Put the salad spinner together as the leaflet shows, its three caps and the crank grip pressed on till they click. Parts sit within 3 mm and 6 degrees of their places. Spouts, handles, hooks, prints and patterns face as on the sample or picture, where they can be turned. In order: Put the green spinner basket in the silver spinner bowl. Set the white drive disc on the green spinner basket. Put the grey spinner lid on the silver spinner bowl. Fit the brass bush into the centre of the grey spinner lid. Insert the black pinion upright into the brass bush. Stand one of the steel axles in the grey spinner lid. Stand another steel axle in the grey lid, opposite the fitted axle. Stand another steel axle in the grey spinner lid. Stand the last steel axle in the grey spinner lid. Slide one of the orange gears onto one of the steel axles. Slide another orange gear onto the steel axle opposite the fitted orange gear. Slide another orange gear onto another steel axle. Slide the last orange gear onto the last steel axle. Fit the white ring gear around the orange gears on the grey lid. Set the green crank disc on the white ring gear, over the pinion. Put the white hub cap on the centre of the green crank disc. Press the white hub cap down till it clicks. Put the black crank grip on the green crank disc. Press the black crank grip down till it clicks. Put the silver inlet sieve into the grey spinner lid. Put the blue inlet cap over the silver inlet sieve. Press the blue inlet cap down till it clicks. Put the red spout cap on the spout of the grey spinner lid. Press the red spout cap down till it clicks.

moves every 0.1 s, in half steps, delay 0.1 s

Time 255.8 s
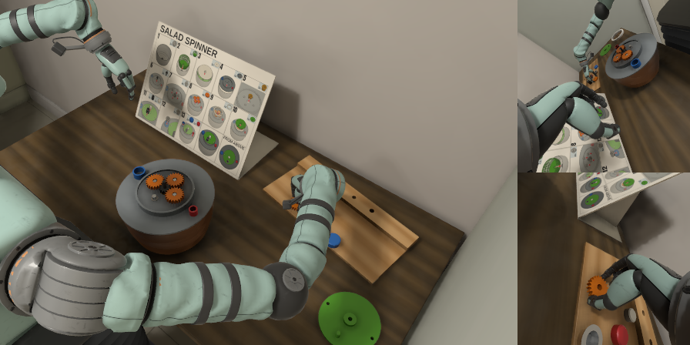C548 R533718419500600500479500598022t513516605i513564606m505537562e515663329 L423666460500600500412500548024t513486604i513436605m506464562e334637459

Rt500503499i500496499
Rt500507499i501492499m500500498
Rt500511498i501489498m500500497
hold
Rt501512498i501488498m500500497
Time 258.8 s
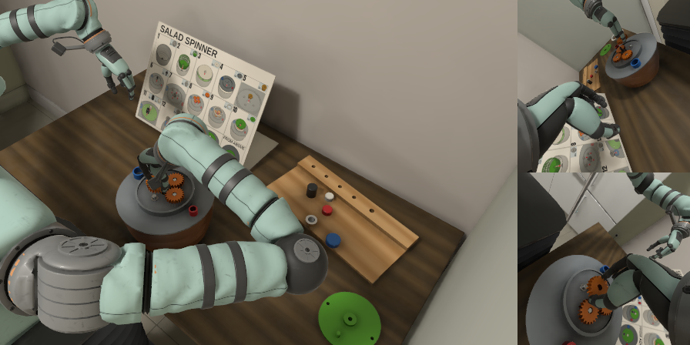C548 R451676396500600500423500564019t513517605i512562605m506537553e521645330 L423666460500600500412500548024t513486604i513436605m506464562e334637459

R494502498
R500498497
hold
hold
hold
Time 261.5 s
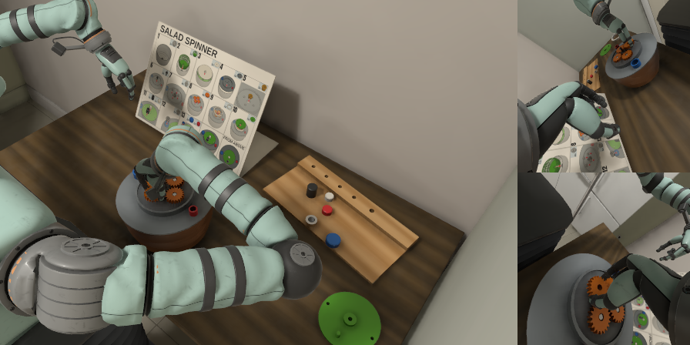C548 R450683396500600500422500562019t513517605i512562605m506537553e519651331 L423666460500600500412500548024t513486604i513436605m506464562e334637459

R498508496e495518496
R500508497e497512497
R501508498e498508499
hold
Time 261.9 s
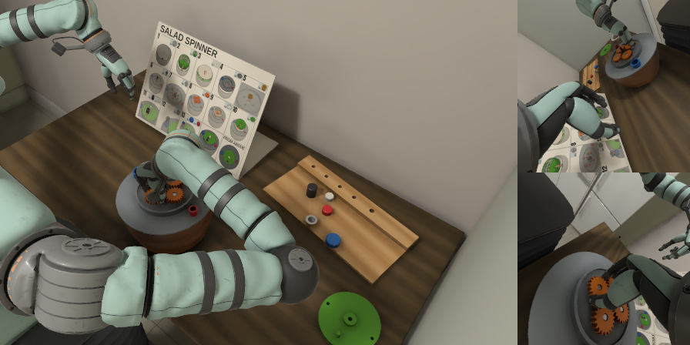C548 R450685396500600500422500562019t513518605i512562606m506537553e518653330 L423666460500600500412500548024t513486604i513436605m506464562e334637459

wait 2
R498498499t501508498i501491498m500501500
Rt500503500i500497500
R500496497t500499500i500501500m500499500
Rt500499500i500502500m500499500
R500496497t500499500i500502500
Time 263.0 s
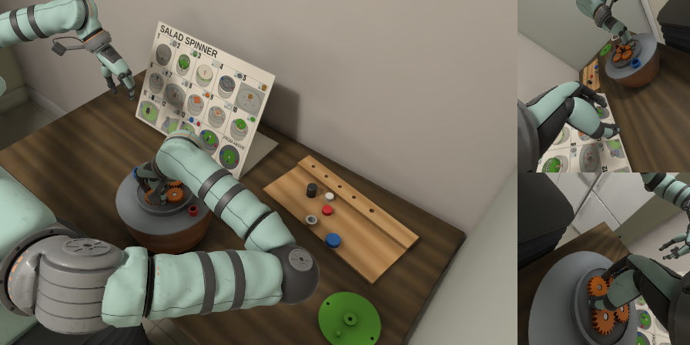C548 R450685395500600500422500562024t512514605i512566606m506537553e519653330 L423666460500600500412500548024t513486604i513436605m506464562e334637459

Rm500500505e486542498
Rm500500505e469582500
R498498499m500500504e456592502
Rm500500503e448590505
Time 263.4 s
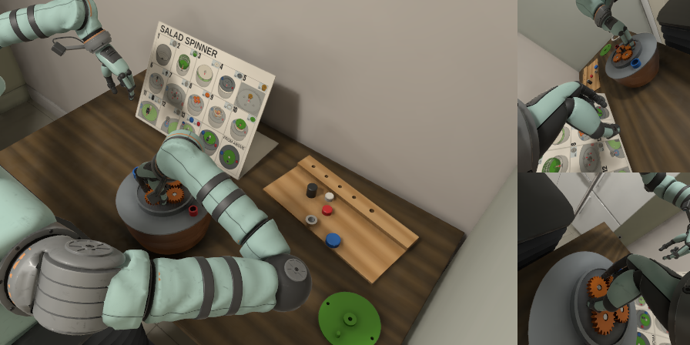C548 R450685395500600500422500562027t512512605i512567606m506536558e515662330 L423666460500600500412500548024t513486604i513436605m506464562e334637459

Rm500500502e440586509
Re434580512
Re447558513
hold
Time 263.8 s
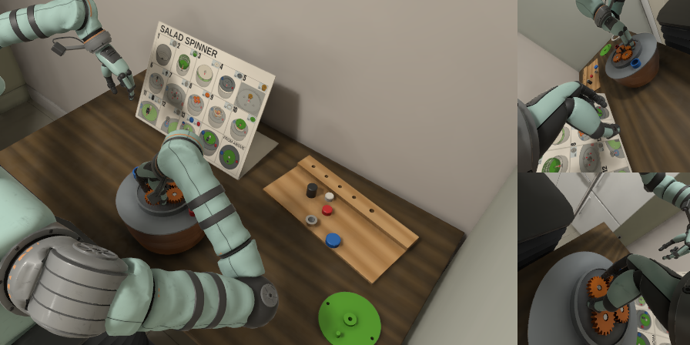C548 R450685396500600500422500562027t512512605i512567606m506536562e502681332 L423666460500600500412500548024t513486604i513436605m506464562e334637459

hold
hold
R507470492503502500500
R518448489503506500500
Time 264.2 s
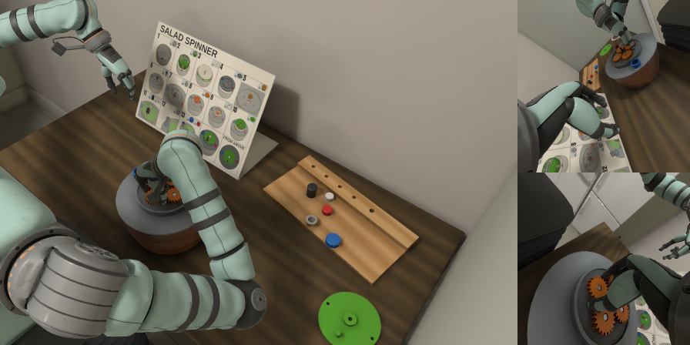C548 R450685396500600500422500562027t512512605i512567606m506536562e499684333 L423666460500600500412500548024t513486604i513436605m506464562e334637459

R548456475503510497500e536470473
R581472458503514497500e533482434
R594480452504516498500e530486415
R597482451504514495500t500503500i500497500e523486415
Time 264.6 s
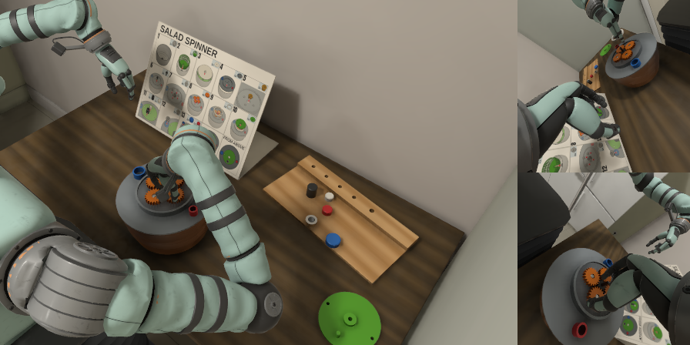C548 R460677391502600502427500568027t512512605i512567606m506536562e507678326 L423666460500600499412500548024t513486604i513436605m506464562e334637459

R599484453502514494500t500509500i500491500e517484419
R597484454502516494500t501503500i501497500e510484421
R597484454502516494500t501512498i502489498m500500499e506484426
R597482454502514494500t500503500i500495500m500500501e502484433
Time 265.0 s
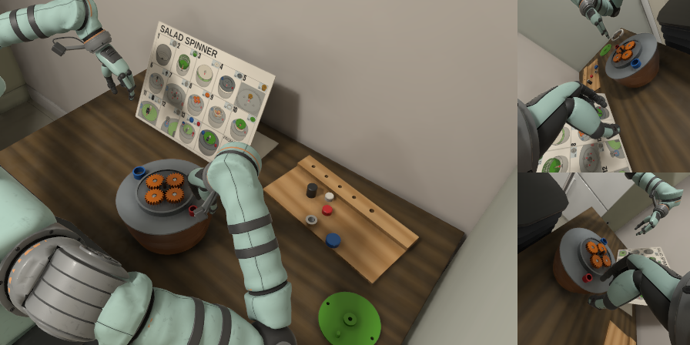C548 R482673381505600505435499576019t513517605i512561606m506536562e511674308 L423666460500600500412500548024t513486604i513436605m506464562e334637459

R597484454502514494500t500504500e500486442
R597484454502516494500t500502500i500498500m500500501e498488451
R597486451502516494500t501515496i502486496m500500498e495488456
R594490449502516494500t500502499i500497499m500501500e493492459
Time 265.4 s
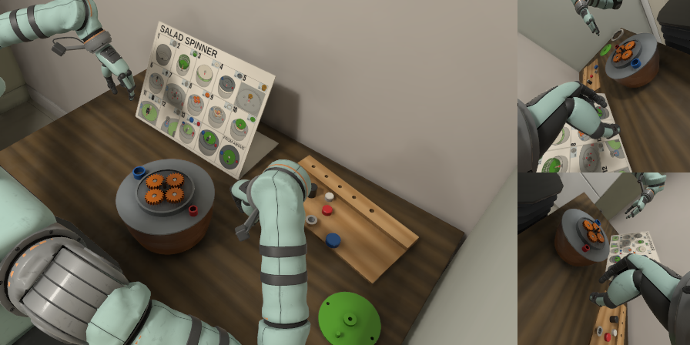C548 R504670371509599507444499583011t513522604i513556605m506536562e510671294 L423666460500600500412500548024t513486604i513436605m506464562e334637459

R589502442502516494500t499497501i499503501e484504463
R582516436501518493500e474516462
R565536427501520493500e460532460
R548554423501518493500t500499500e448548463
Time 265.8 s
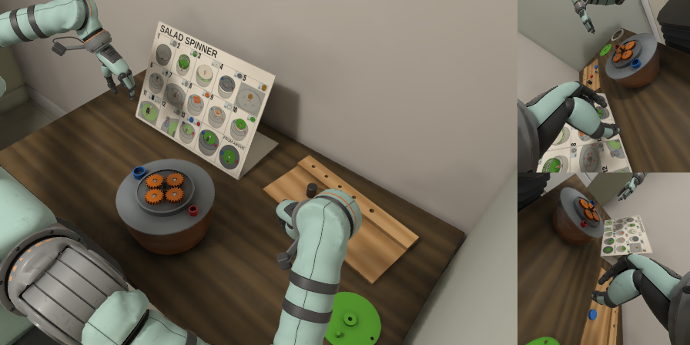C548 R524670359513599508455499589009t513524604i513554605m506537562e507672285 L423666460500600500412500548024t513486604i513436605m506464562e334637459

R532566422501516493500i500501500e435558468
R518574423501516493500e426562476
R511578425501516493500e419562483
R507580427500516494500e419558493
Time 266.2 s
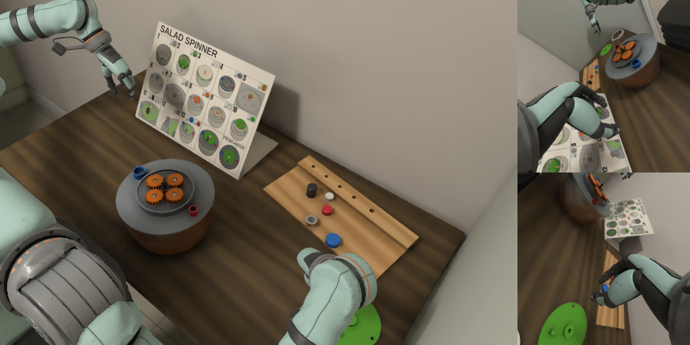C548 R532682344518598508465499594010t512523604i513555605m506537562e493684278 L423666460500600500412500548024t513486604i513436605m506464562e334637459

R506580426500516494500e419554502
R506580429500516494500e424548511
R503574447498514496500e438540523
R500562466498510496500e453532531
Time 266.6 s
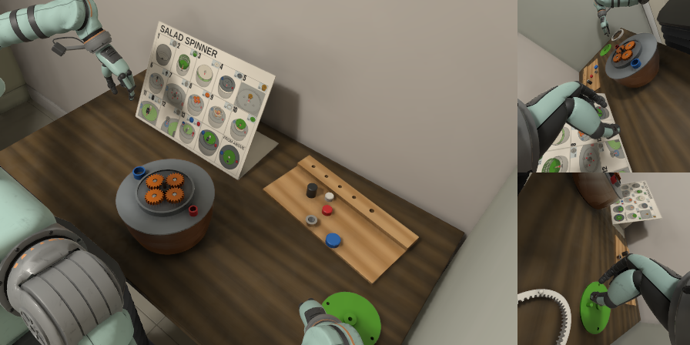C548 R534700328523597507476498597011t512523604i513555605m506537562e475696278 L423666460500600500412500548024t513486604i513436605m506464562e334637459

R499536483497506497500e473520522
hold
R497500500
hold
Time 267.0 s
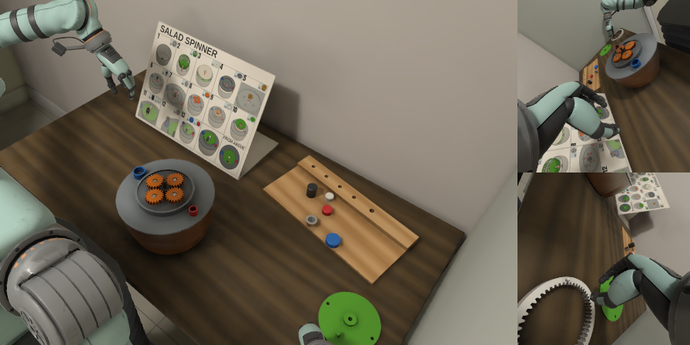C548 R535711322525597505483499598011t512523604i513555605m506537562e468701282 L423666460500600500412500548024t513486604i513436605m506464562e334637459

R498498499
hold
hold
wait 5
R497516497500494500500
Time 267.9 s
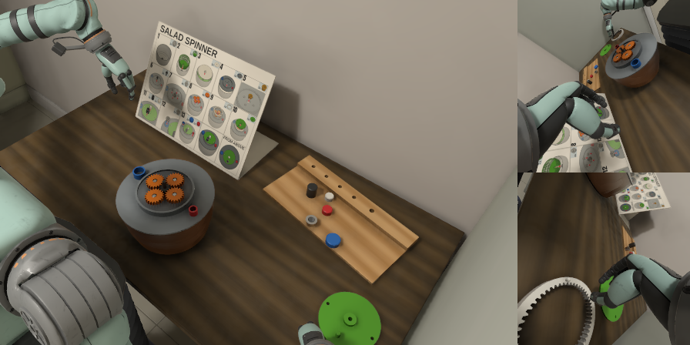C548 R535711322525597504483500598011t512523604i513555605m506537562e468701282 L423666460500600500412500548024t513486604i513436605m506464562e334637459

R496532499501490498500
R497532500
R498526499
R497512497
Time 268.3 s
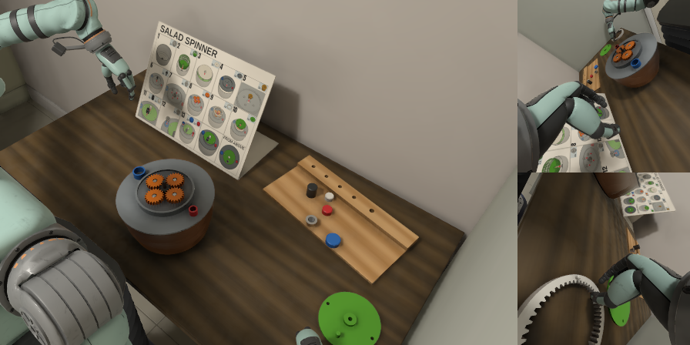C548 R534717322526596506478499598011t512523604i513555605m506537562e466702284 L423666460500600500412500548024t513486604i513436605m506464562e334637459

hold
R498498499
Rt500502500i500497500
Rt500504500i500495500
Rt500504500i500495500
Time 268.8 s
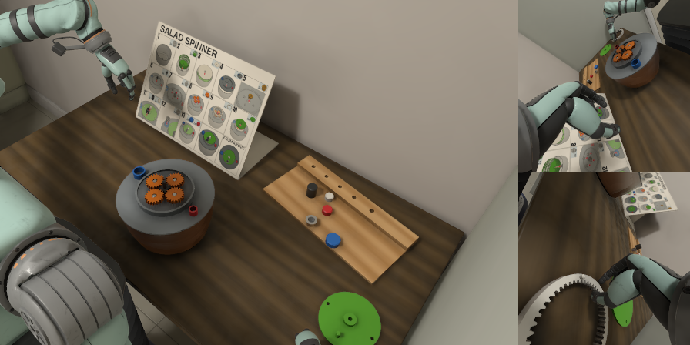C548 R534719322526596506478500598009t512524604i513554605m506537562e465703285 L423666460500600500412500548024t513486604i513436605m506464562e334637459

Rt500504500i500495500
Rt500504500i501495500
Rt500504500i501495500
Rt500504500i501494500
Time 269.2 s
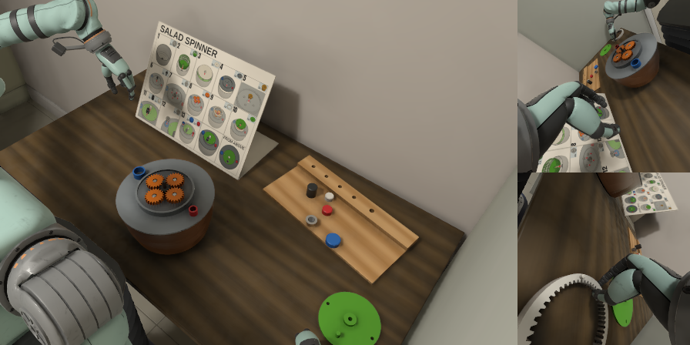C548 R534719322526596506478500598002t513528604i513548606m506537562e465703285 L423666460500600500412500548024t513486604i513436605m506464562e334637459

Rt500502499i500496498
Rt501506498i501492497m500499498
Rt502511496i502490495m500500497
Rm500500497
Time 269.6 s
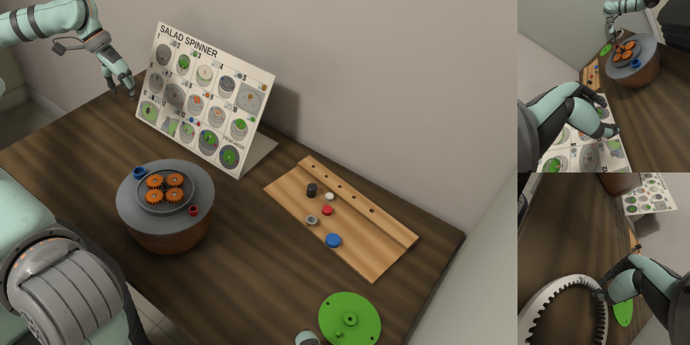C548 R534719322526596506478500598000t513529604i514546605m506537561e465703285 L423666460500600500412500548024t513486604i513436605m506464562e334637459

Rt501512496i502490496m500500497
Rm500500497
Rt501511497
Ri501489496m500500497
hold
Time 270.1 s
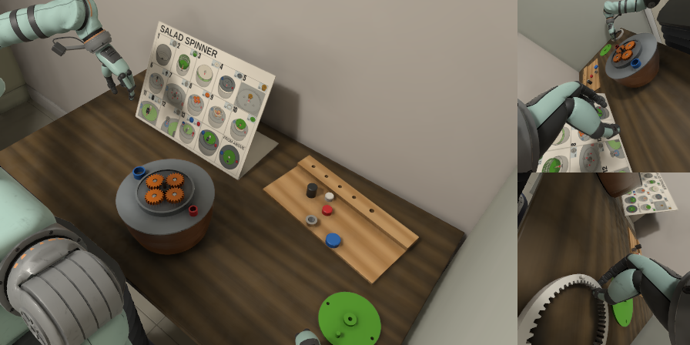C548 R534719322526596506478500598000t513530604i514547605m506537557e465703285 L423666460500600500412500548024t513486604i513436605m506464562e334637459

Re504484464
Rm500500498e508464423
Re513450411
Re517442412
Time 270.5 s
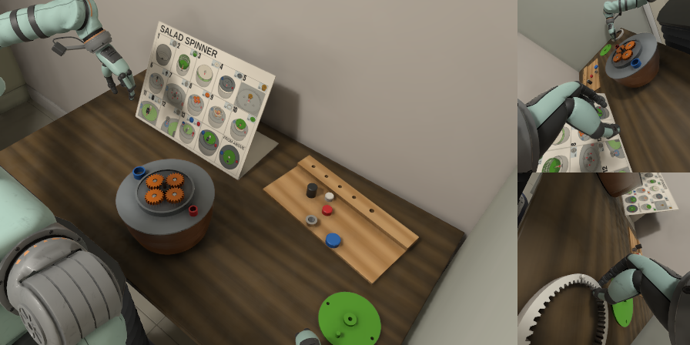C548 R534719322526597506478500598000t513530604i514547605m506537554e466699277 L423666460500600500412500548024t513486604i513436605m506464562e334637459

R498496499m500501498e523432417
Re528424424
Re532416432
Re534416445
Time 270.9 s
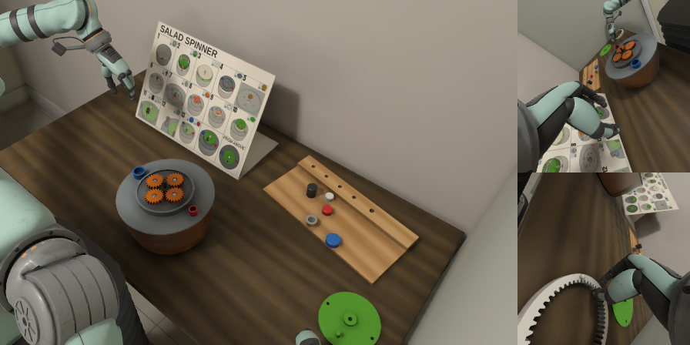C548 R534719322526597505478500598000t513530604i514547605m506538552e471684259 L423666460500600500412500548024t513486604i513436605m506464562e334637459

Re523446470
hold
hold
R495474506
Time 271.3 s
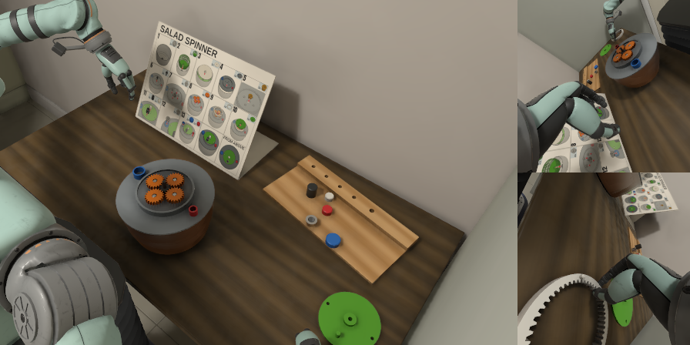C548 R534719322526596506478500598000t513530604i514547605m506538552e475673251 L423666460500600500412500548024t513486604i513436605m506464562e334637459

R489452519499500502500
R477448546
R467450572500502500500
R464454585
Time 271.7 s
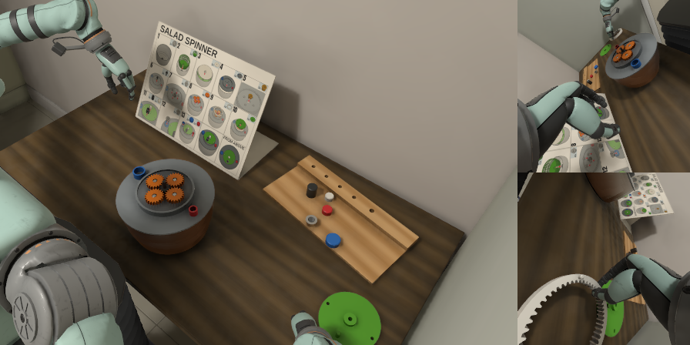C548 R532711327525597505478500598000t513529605i514546605m506538552e479669250 L423666460500600500412500548024t513486604i513436605m506464562e334637459

R464456588e549496532
R463456587503502500500e553498540
R461454588e559492548
R461454588e564490558
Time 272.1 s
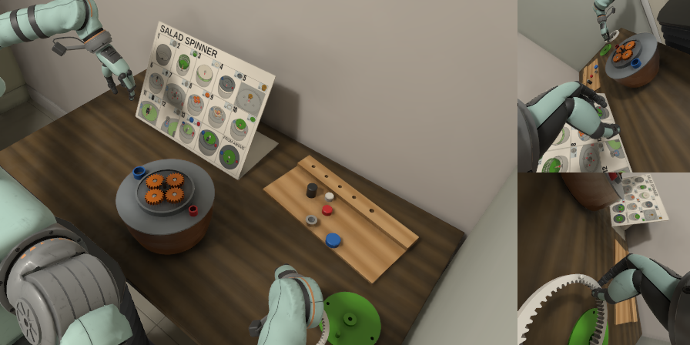C548 R524702346525597505480500598000t513529605i514546605m506538552e489667257 L423666460500600500412500548024t513486604i513436605m506464562e334637459

R463454587e565490566
R463456587502502501500e564492576
R463456587e560492586
R463456587e554494594
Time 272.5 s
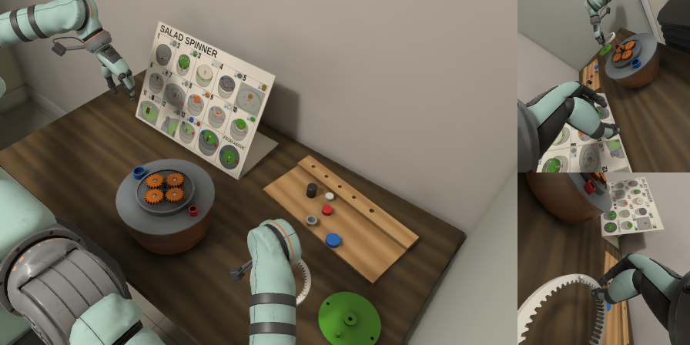C548 R516693366525597505481500598000t513529605i514546605m506538552e504664271 L423666460500600500412500548024t513486604i513436605m506464562e334637459

R463454587500502500500e547496601
R461454588e540498610
R463456589e533496615
R463456587503500500500e524494613
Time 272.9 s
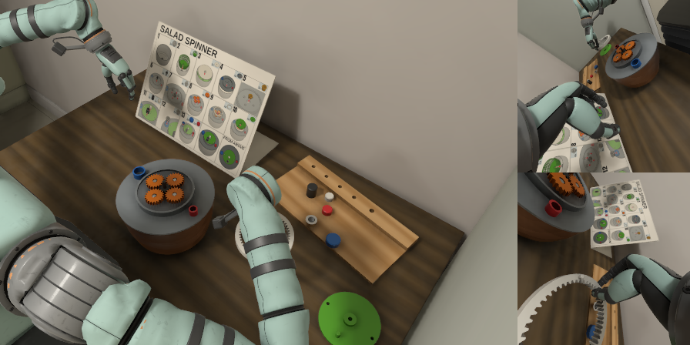C548 R507682388526597504483501599000t513529605i514546605m506538552e514663293 L423666460500600500412500548024t513486604i513436605m506464562e334636459

R463454587503502500500e514490612
R463454587e506484613
R461454585e497482611
R461456585e490480607
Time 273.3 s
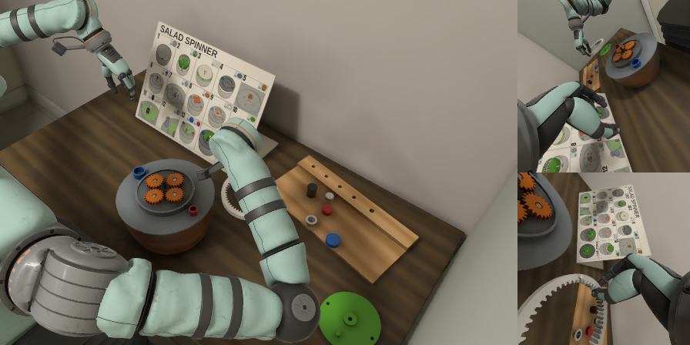C548 R499673408526597504484500599000t513529605i514546605m506538552e518659318 L423666460500600500412500548024t513486604i513436605m506464562e334636459

R460456584502502501500e482476603
R449460578e476474598
R436466566501502498500e470476590
R421482537501502498500
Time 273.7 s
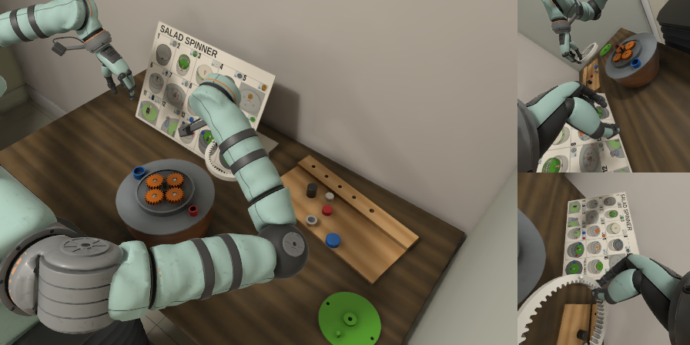C548 R489665426526597504485500599000t513529605i514546605m506538552e515653341 L423666460500600500412500548024t513486604i513436605m506464562e334637459

R407498507502502501500
R407512476502502501500
R412522456
R415526445e486512517
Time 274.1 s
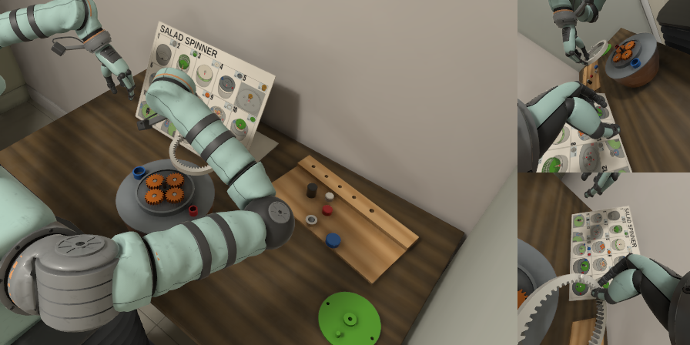C548 R469666427527596504487500599000t513529605i514546605m506538552e510651353 L423666460500600500412500548024t513486604i513436605m506464562e334637459

R421528448499502502500e484512518
R440534459
R462536473
R483522486
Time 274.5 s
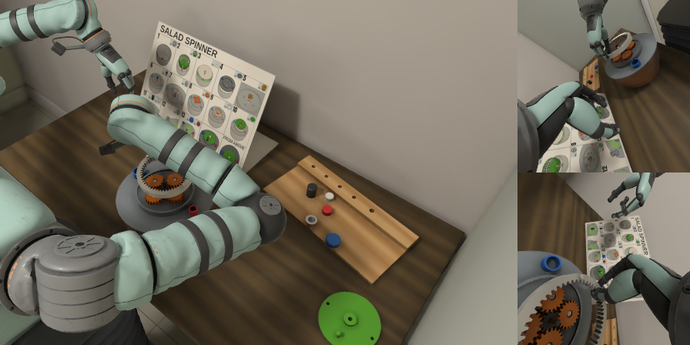C548 R454673417526596504488499599000t513529605i514546605m506538552e507653356 L423666460500600500412500548024t513486604i513436605m506464562e334636459

R495504493
R500498497
Rt501512496i502490497
hold
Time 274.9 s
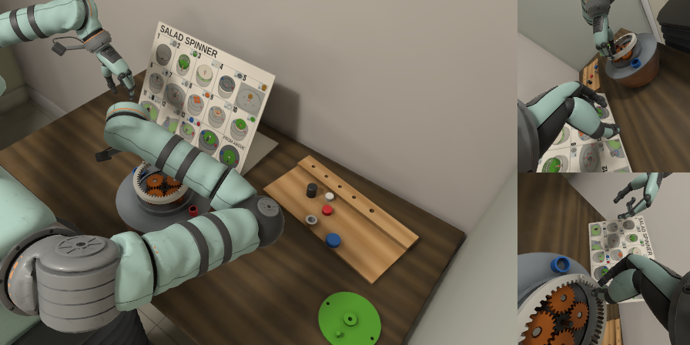C548 R453676416526596503488500599000t513529605i514546605m506538552e506655356 L423666460500600500412500548024t513486604i513436605m506464562e334637459

hold
hold
hold
hold
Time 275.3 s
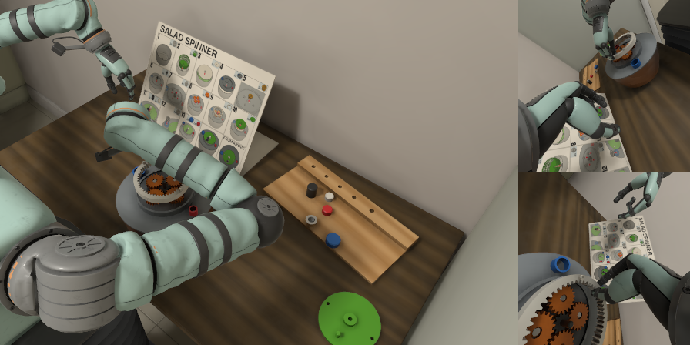C548 R452676416526597503488500599000t513529605i514546606m506538552e506655356 L423666460500600500412500548024t513486604i513436605m506464562e334637459

hold
R501498496
R501502493503502500500
R502504491504502498500
R502506491504502498500
R501506493504502498500
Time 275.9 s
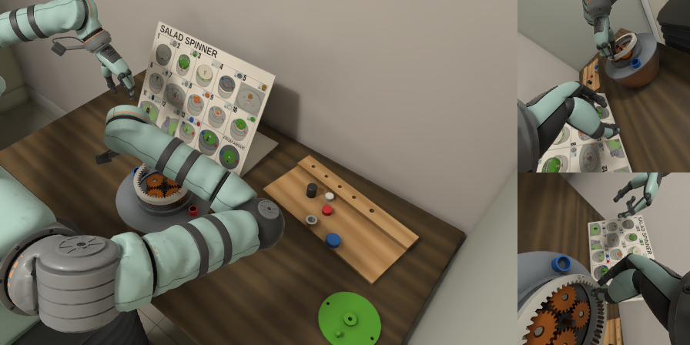C548 R453676416527596505489498599000t513529605i514546606m506538552e506656356 L423666460500600500412500548024t513486604i513436605m506464562e334637459

R501506493
R501508496
R500508497
R498506499
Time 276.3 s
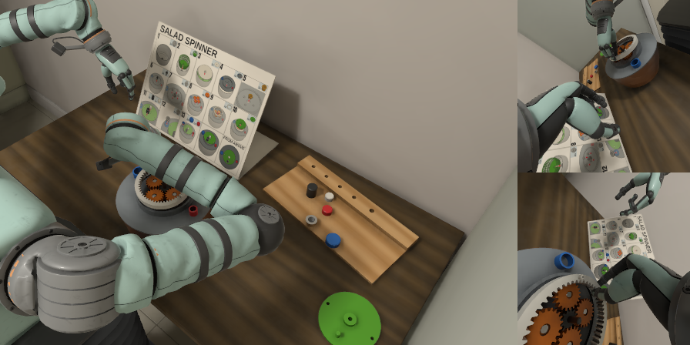C548 R453679415527596506490497599000t513529605i514546606m506538552e506658354 L423666460500600500412500548024t513486604i513436605m506464562e334637459

R499504502
R500506500
R500506500
R501506498
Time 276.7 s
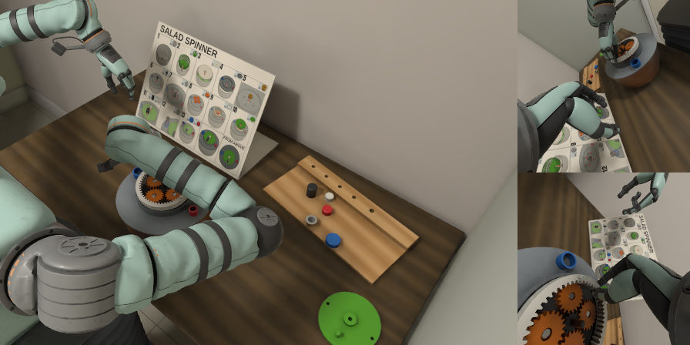C548 R453681416527596506490497599000t513529605i514546606m506538552e506659354 L423666460500600500412500548024t513486604i513436605m506464562e334637459

R500506497498500499500
R500506497497500500500
R498506499497500500500
R500508500
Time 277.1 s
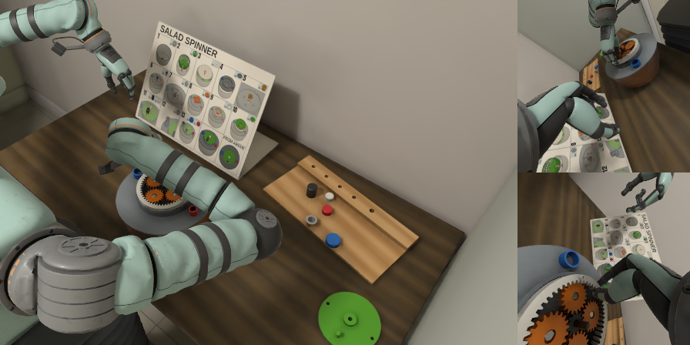C548 R453683416527596505490498599000t513529605i514546606m506538552e505661354 L423666460500600500412500548024t513486604i513436605m506464562e334637459

R500508500497500500500
R500504497
hold
hold
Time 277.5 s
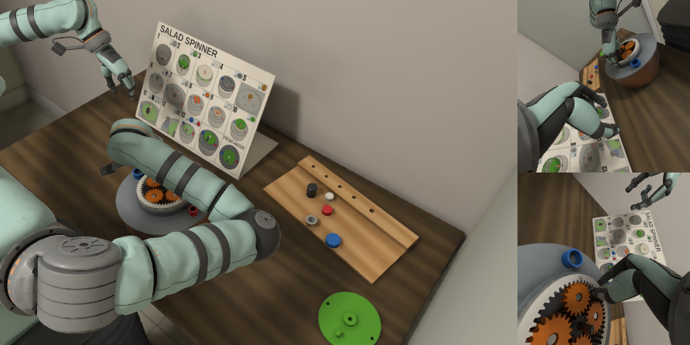C548 R453685416527596503490500599000t513530604i514546606m506538552e505661354 L423666460500600500412500548024t513486604i513436605m506464562e334637459

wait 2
R500498497t501506498i500495498
Rt500501500i500499500
Rt500499500i500501500
Rt500498500i500502500
Rt500498500i500502500
Rt500498500i500503500
Rt500497500i500505500
